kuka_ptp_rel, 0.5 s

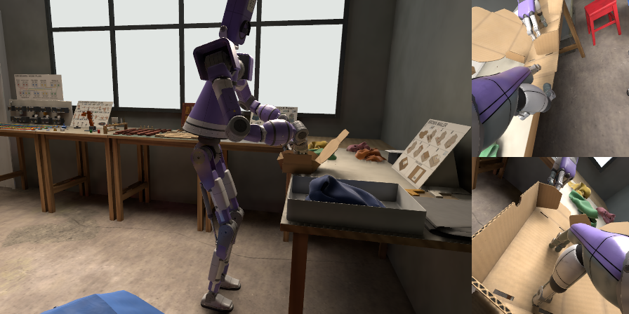R joints 30 20 -33 88 55 -68 -62, 405 -41 816, 11 0 -99, 7 100 1, 92, tips 15 -6 125, 24 100 126, 6 100 125, -10 40 66. L joints 8 59 -27 101 80 -45 -53, 319 270 811, -2 3 -100, -48 88 3, 0, tips 31 -78 96, 28 -146 93, 5 -40 64, -10 -38 58. Torso joints 522. Base. Camera 415 -1579 1165, -21 96 -20, 98 22 2

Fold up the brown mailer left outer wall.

R: PTP_REL {A1 0.01, A2 -0.07, A3 -0.03, A4 -0.32, A5 0.08, A6 0.08, A7 -0.17}
R: GRIP(76.9)
L: PTP_REL {A1 -15.79, A2 -9.42, A3 13.42, A4 -13.72, A5 24.98, A6 5.93, A7 -34.34}
L: GRIP(0.3)
L: SET_index({index_x -0.3, index_y 1.2, index_z 1.1})
